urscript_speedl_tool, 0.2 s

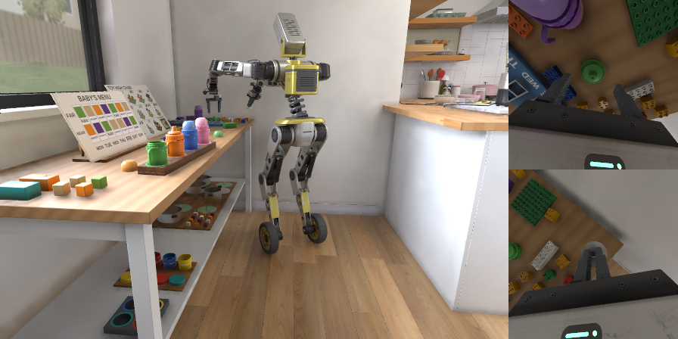R -37 143 2470, -42 82 40, 69 0 72, 10. L -293 180 2321, 0 100 0, 73 0 68, 80. Base. Camera 1061, 0 26 97, 100 0 0

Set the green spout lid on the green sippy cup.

speedl(in_tool([0.000, 0.000, 0.000, 0.00, 0.00, 0.00]), a=5) # right
rq_move(255) # right
speedl(in_tool([-0.006, -0.004, 0.111, 0.00, 0.00, 0.00]), a=5) # left
rq_move(69) # left
set_base([0.000, 0.000, 0.00])
